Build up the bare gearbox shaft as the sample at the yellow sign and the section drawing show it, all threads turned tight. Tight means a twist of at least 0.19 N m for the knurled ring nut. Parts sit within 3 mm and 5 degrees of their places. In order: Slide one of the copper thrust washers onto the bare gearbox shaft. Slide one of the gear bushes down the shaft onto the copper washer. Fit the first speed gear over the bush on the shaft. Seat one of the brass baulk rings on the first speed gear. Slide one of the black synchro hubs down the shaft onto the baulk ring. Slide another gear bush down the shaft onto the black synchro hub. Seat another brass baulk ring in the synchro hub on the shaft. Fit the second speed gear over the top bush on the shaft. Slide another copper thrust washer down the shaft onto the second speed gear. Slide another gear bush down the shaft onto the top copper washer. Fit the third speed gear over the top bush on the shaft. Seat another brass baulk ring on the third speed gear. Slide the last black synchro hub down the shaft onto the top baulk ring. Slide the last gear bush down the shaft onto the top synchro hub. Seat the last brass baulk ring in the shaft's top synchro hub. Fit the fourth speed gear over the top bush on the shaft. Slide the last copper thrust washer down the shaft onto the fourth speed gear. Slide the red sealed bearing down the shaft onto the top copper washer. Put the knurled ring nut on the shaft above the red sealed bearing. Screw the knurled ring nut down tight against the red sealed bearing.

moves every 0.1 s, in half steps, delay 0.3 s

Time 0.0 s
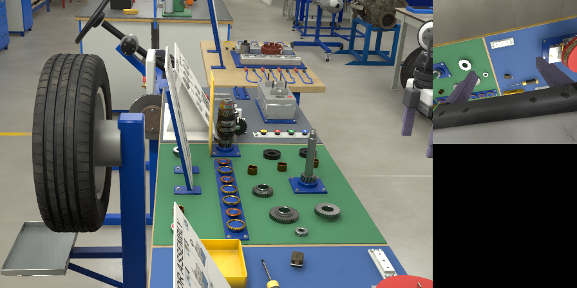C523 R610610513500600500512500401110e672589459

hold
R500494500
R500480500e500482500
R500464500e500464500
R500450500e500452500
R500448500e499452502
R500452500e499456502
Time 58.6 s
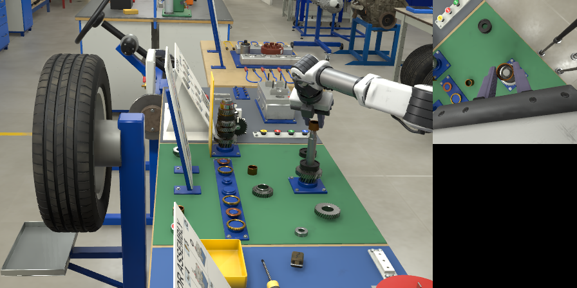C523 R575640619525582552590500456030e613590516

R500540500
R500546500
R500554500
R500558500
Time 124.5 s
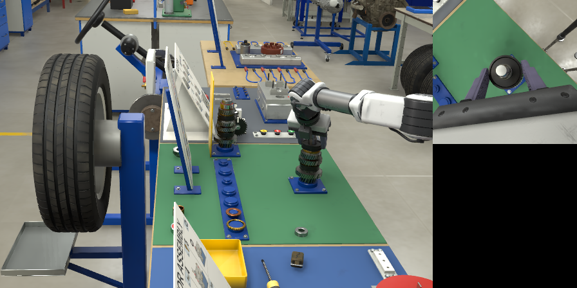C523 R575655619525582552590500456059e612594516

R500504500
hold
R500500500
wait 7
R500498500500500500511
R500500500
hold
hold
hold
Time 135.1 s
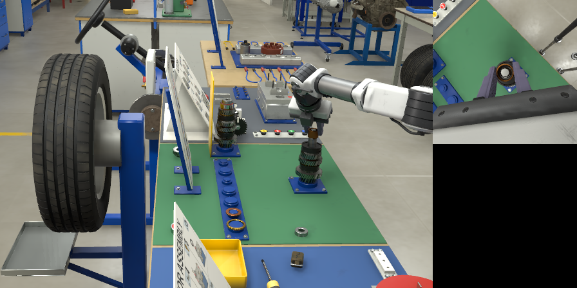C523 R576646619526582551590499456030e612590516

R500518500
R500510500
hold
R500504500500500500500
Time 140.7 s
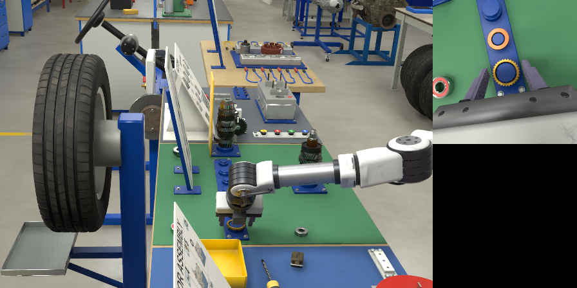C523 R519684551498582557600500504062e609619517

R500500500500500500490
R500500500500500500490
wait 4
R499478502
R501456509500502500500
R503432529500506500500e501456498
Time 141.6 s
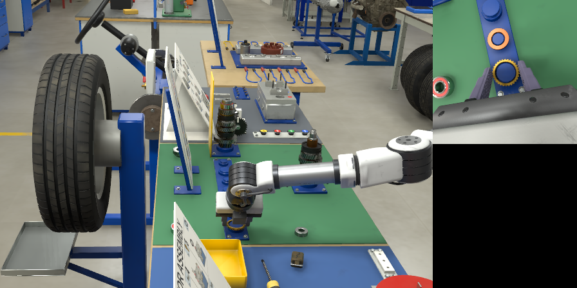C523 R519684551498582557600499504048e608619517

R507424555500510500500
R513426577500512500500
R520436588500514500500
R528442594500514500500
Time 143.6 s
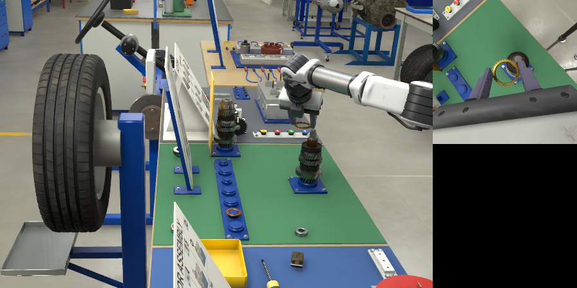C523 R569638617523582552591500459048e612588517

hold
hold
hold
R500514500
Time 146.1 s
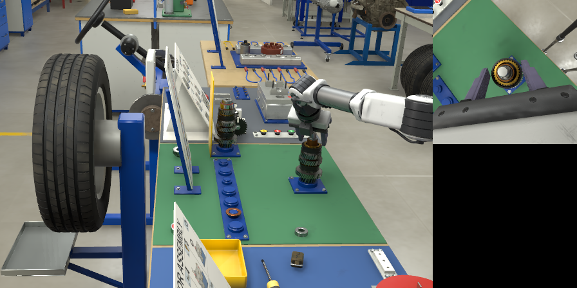C523 R576651619525582552590500456059e612595515

R500426500
R500446500
R498464499
R500482500500500500500
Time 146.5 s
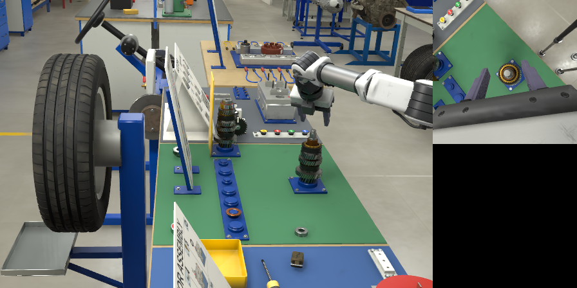C523 R576635619525582552590500456059e614587516

hold
hold
hold
B500499500
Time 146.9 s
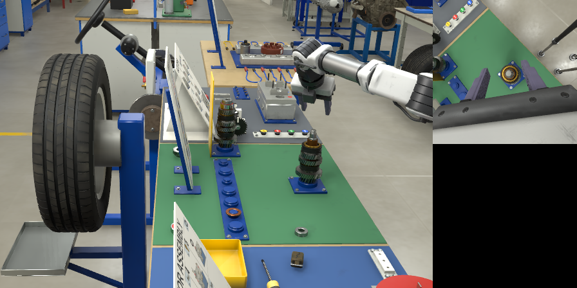C523 R576628619525582552590500456059e614584517

B502496500
R499500502 B504491500
B506486500
B508481500
B510476500
R500500500 B512472500
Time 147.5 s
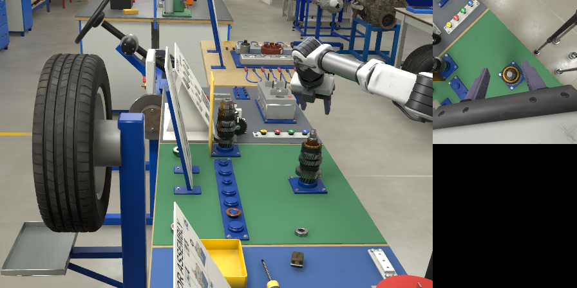C523 R574628621525582552590500456059e613584520

B514469501
B515466501
B516462501
B517459500
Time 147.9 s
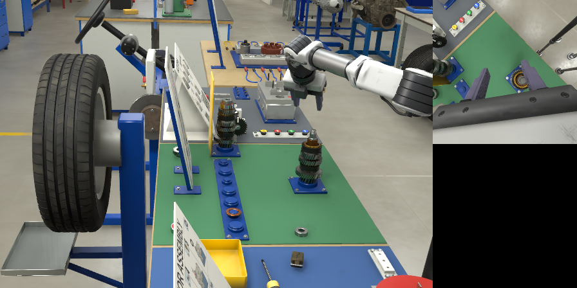C523 R570628630525582552590500456059e609584527

B519457500
B519456500
B520455500
B520454500
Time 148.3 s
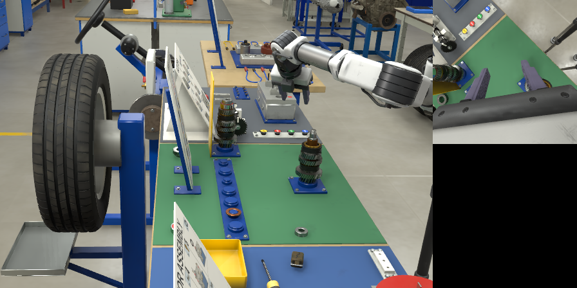C523 R563628644525582552590500456059e602584542

B520454501
B519455501
B519456501
B518457500
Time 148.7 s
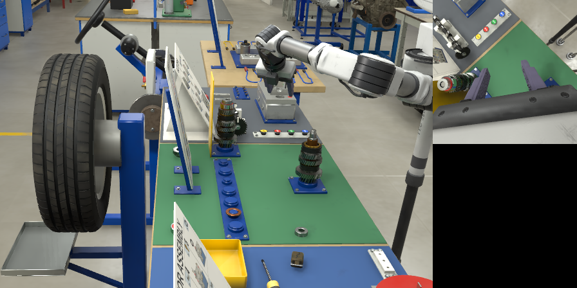C523 R552628664525582552590500456059e590584564

B517459500
B516462500
B515466500
B514469500
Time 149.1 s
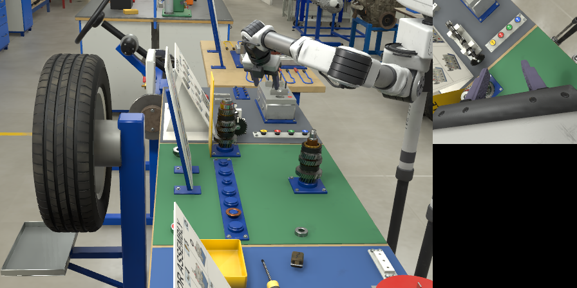C523 R544628679525582552590500457059e583584577

B512473500
B510476501
B508481501
B506486500
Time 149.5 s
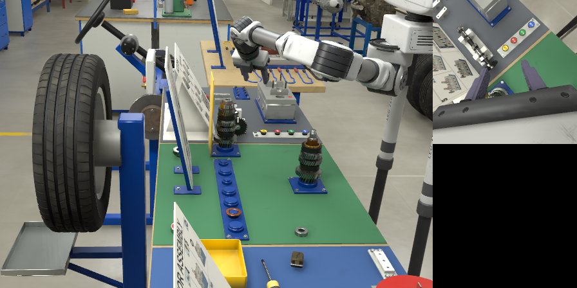C523 R536628694525582552590500456059e576584591

B504491500
hold
hold
hold
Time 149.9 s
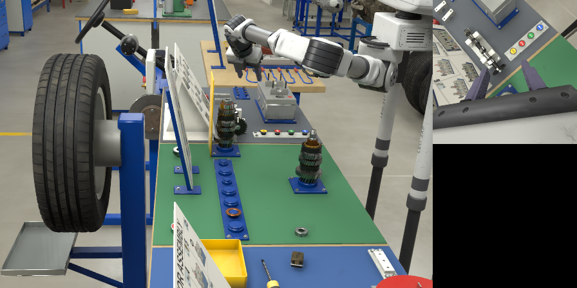C523 R532628701525582552590500457059e572584599

R483494493497498501508
R463486491495494502500
R439468490494488504500
R423454487492482503500
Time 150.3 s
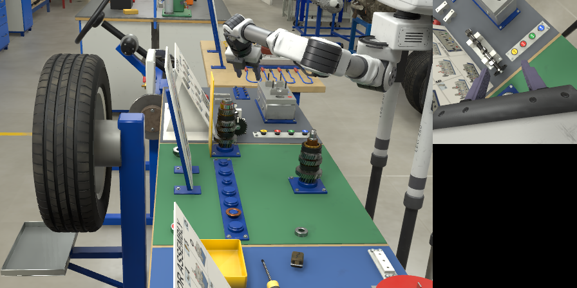C523 R532628702525582552590500457059e571584600

R410448486490480504500e473486534
R405450489490480504500e468490541
R399458488488480504500e461498547
R395468482485478505500e459498552
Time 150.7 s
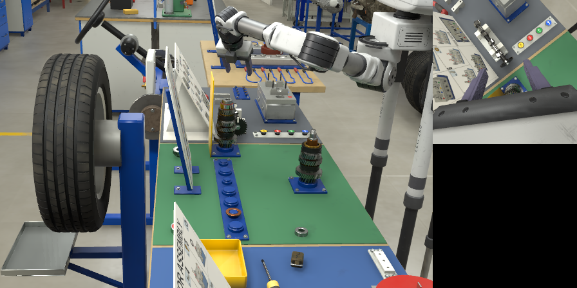C523 R518621699518585550594500466067e568579605

R393486477482478506500
R396506469481476505500
R405532463479476504500
R416554456477474503500
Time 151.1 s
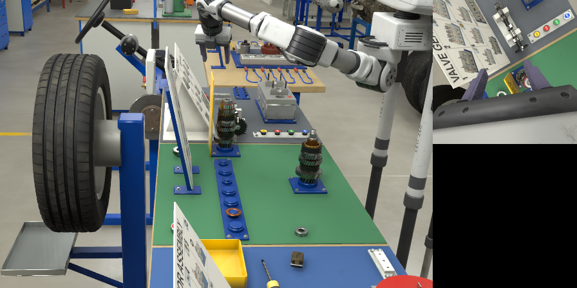C523 R500613696511589545597500478067e561579613

R435576453478472502500
R453588452480470500500
R468598452482472501500
R481598453483474499500
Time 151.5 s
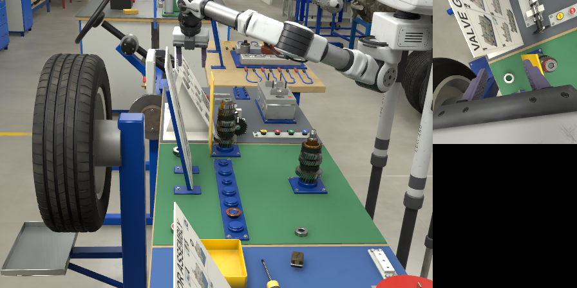C523 R481618689502595532600500495067e555578623

R492596458484474498500
R498592462486474498500
R500590468487476499500
R504586469488478497500
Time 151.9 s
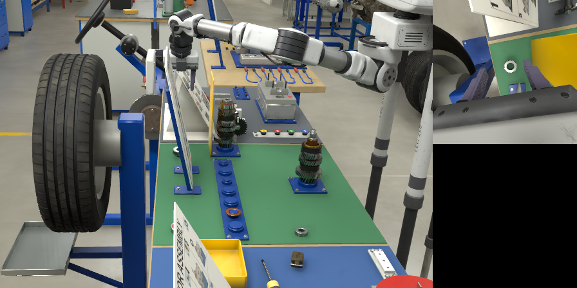C523 R474639678497598518599499517067e553584622

R506584474489482495500
R507580477489482495500
R505572483490484498500e493514506
R506566485492488499500e491516507
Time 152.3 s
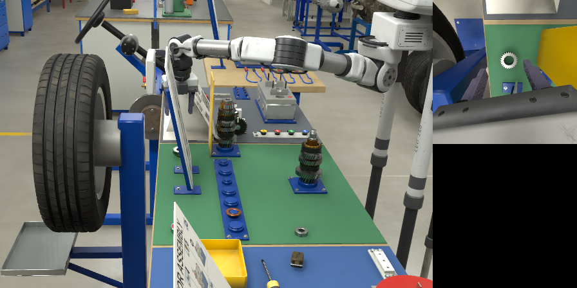C523 R474656672497599510595500531067e553588621

R505550489493492497500
R505536493494494498500
R501518498
hold
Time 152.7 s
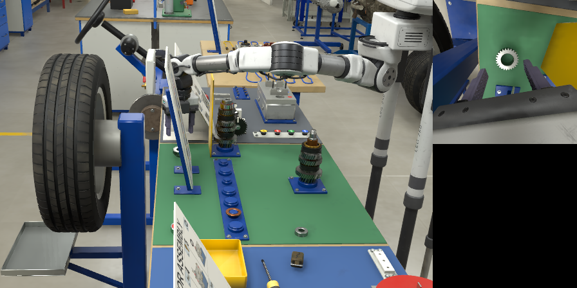C523 R475671668499600502591500542067e551592622

R500500500
hold
R500502500
R502512501501500498500
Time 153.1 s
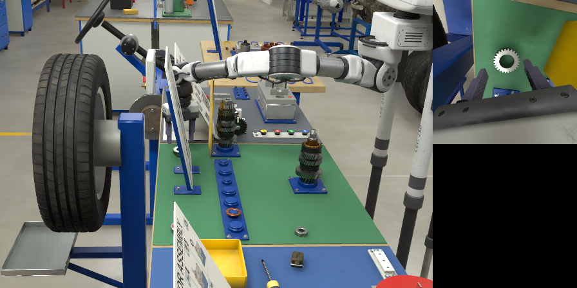C523 R476676667500600500590500544067e550594622

R504526500
R504538500
R504540502
R504536502
R502528501
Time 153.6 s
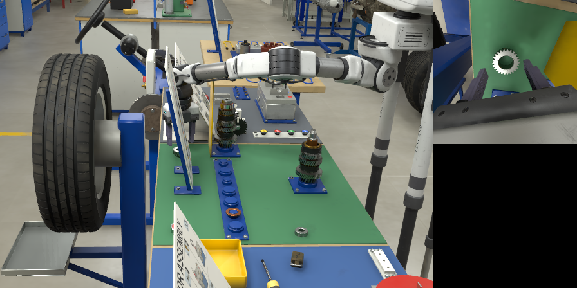C523 R476679667500600500590500544067e550596622

R500518500
R500510500
hold
hold
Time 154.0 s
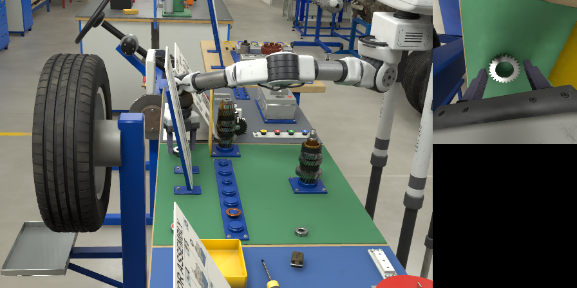C523 R477686667500600500590500544067e549600623

R500500500500500500460
R500500500500500500460
R500500500500500500460
hold
R500500500500500500460
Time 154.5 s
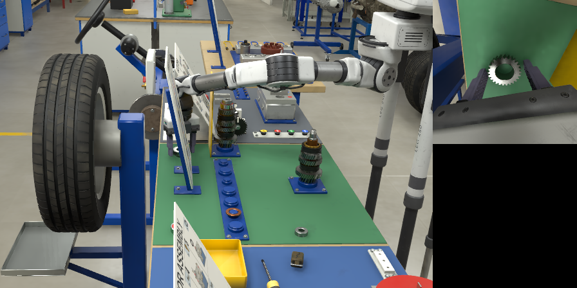C523 R477687667500600500590500544067e549600622

R500500500500500500490
R500500500500500500490
R500500500500500500490
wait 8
R500480500500502500500
R497458501500504500500
R494438504500508500500
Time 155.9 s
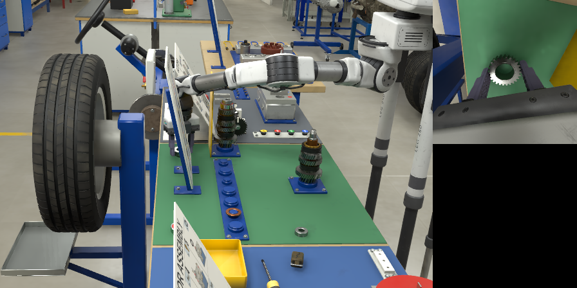C523 R477687667500600500590500544054e549600622

R491428507500512500500
R490420509500516500500
R491416507500518500500
R493410506500522500500
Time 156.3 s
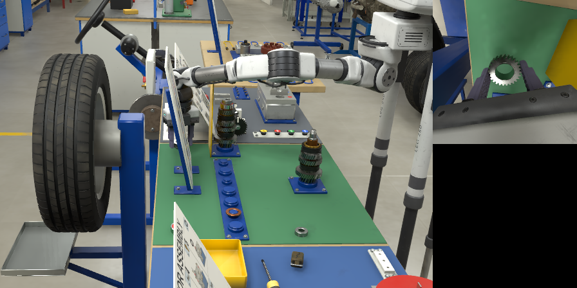C523 R476678668500600500591500540054e550597622

R496406505500524500500
R499402502502526501500
R503402499502528501500
R507400494502530501500
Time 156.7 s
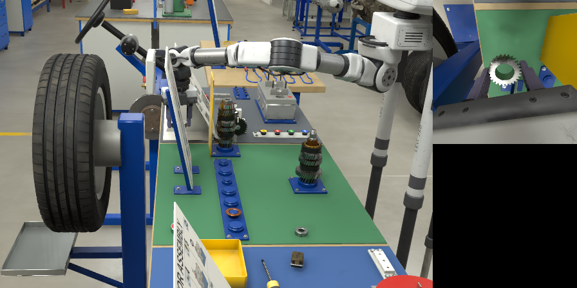C523 R474661669500600500596500527054e551590624

R515402491501532498500
R521404485503534499500e517476485
R526410478502534501500e523480477
R536422470502534501500
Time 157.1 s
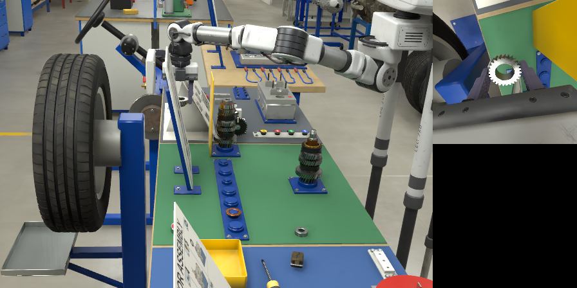C523 R475640669500600502600500507054e553581624

R548432462503534499500
R561446452503534497500
R570462442503534497500
R578480437501534498500
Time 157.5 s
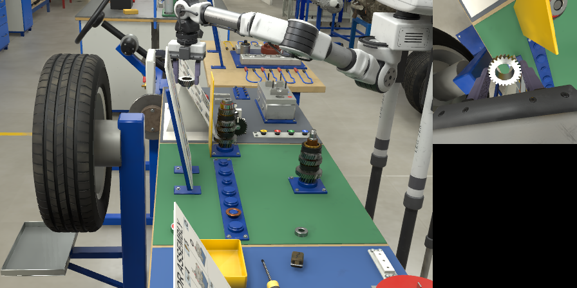C523 R483621663501600503598500479054e561575617

R584498438501532498500
R589514437501530498500
R591526438501530498500
R590534440501530498500
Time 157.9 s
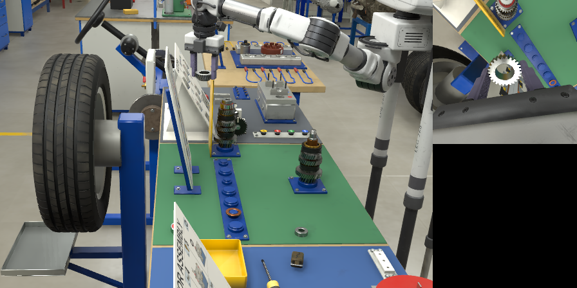C523 R496616652502600504591500459054e570572607

R590540445501528498500
R589546448500530500500
R589548453500530500500
R590548455498532499500e588532456
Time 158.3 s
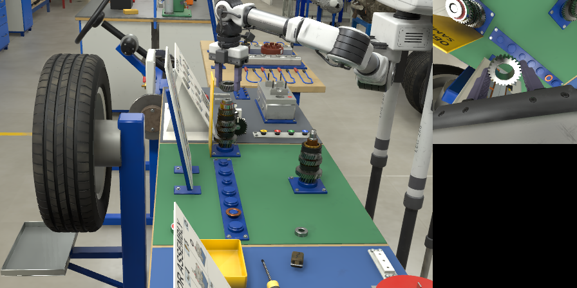C523 R515622640503600504580500440054e587575593

R592548456497534501500e595526464
R593546459497536501500e604520470
R594542461499536502500e605526477
R593536463499536502500e608536480
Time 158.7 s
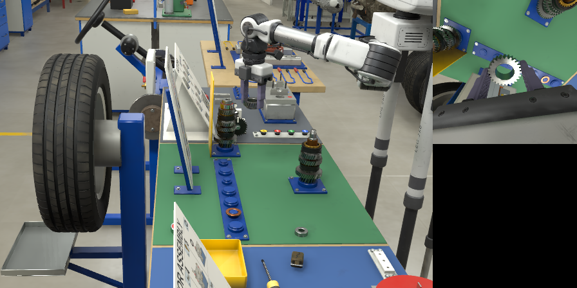C523 R533631630503600502565500424054e604582582

R592528462498536504500e609538489
R581508462497528501500
R566492462497516501500
R544484468500506500500
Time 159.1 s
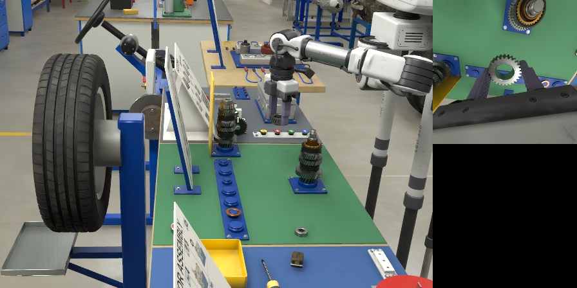C523 R553640622501600501543500410054e626588577

R528486475
R512490488
hold
R500498500
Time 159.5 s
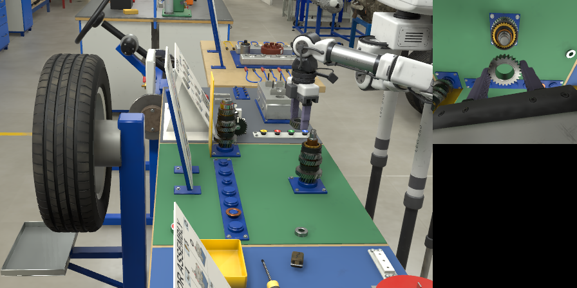C523 R565639615500600500533500406054e644593577

hold
hold
R512500503
R527500509
R538500512
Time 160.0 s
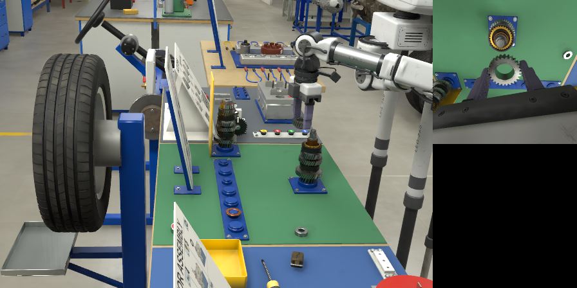C523 R566638614500600500533500406054e647593577

R542504513
R535520510
R521534507
R509538504
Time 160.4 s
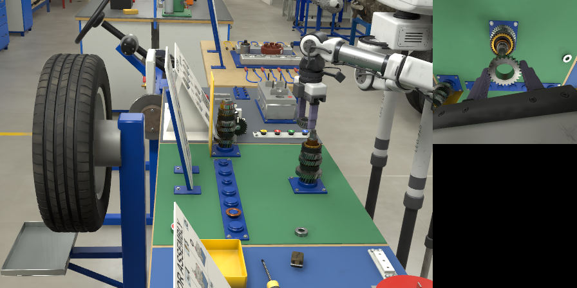C523 R570638616500600499533500406054e651594578

R502534501
R500530500
R500528500
R500528500
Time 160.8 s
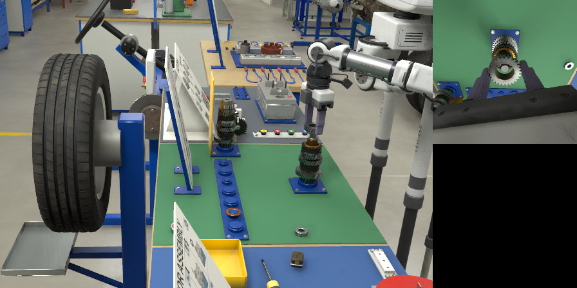C523 R575644617500600500533500406054e656598579

R500526500
R500522500
R502516501
R500508500
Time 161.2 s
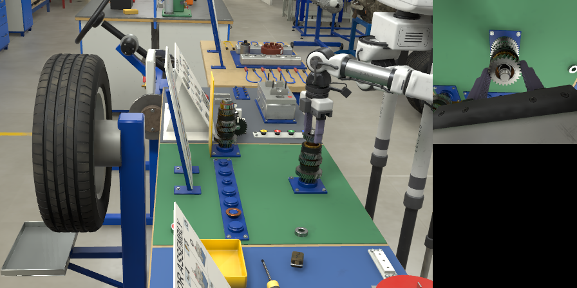C523 R575650617500600500533500406054e656601578

hold
hold
R500500500
hold
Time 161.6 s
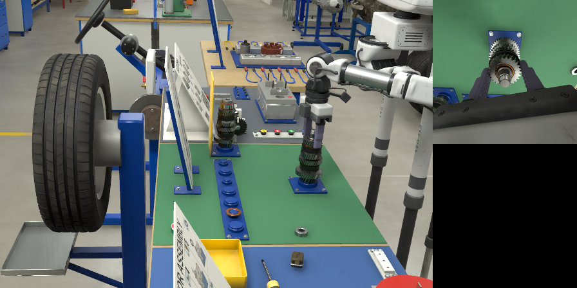C523 R576653617500600499533499406054e656602578

hold
hold
R500498500
hold
hold
hold
R500500500500500500512
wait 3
R500496500
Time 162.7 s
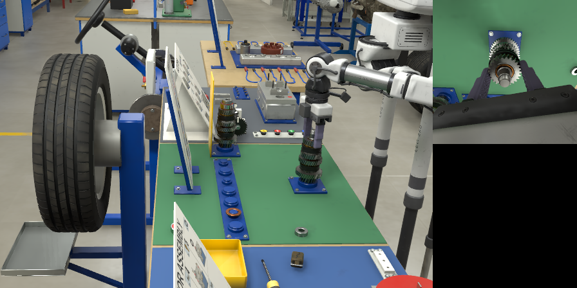C523 R575653617500600500533499406054e656602578

R498482499500498500500
R495462496501494498500
R481444483503486493500
R467438471505476487500
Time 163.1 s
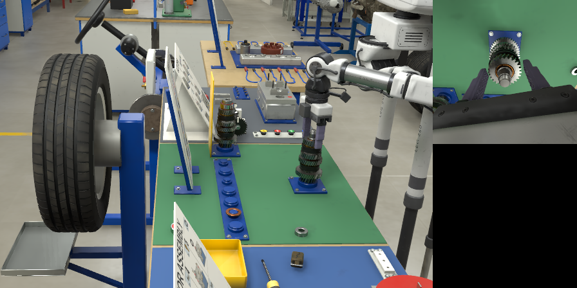C523 R575653617500600500533500406066e656602578

R453450461506468485500
R448466454508466486500e445462497
R444482453511466485500e449448503
R443492450511466485500e448452504
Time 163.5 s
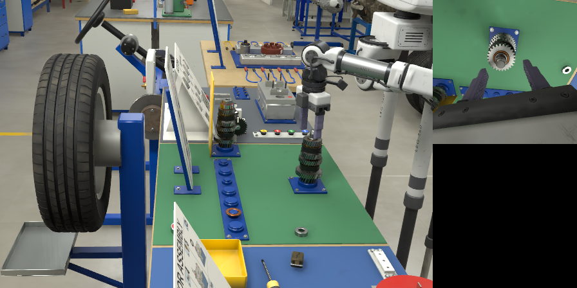C523 R572643614505600502542500409066e651596578

R443502450510466487500
R441508449509466489488
R441516449511466489500
R441522449514466488500
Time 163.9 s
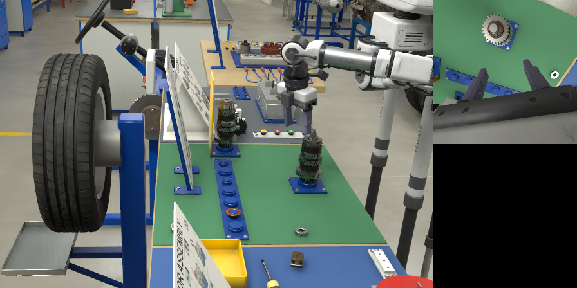C523 R559638603515598513565500424066e637586578

R441530449514466488500
R438536450515466491500
R436542450514466493500
R437548448514466493500
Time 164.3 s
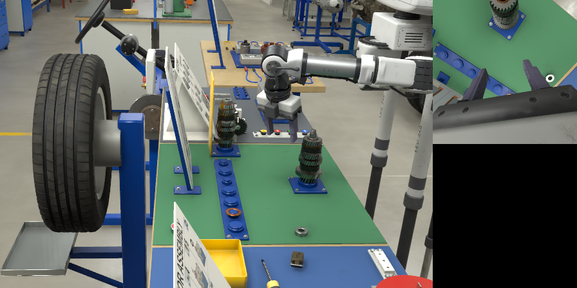C523 R549641594518595524580500440059e628589576

R435554447515466495500
R435562447515466495500
R437570448515466495500
R442574452514468497500
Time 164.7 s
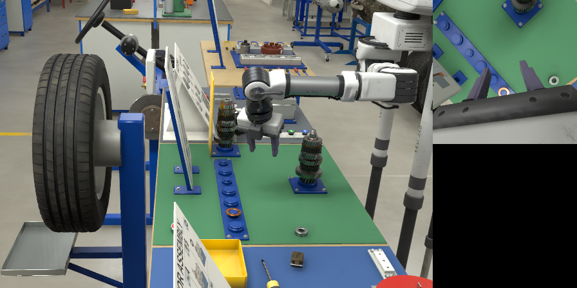C523 R536649583517591539592499461054e615597576

R452572460512474498500
R461564469509480499500
R474548480506486500500
R485534489504490502500
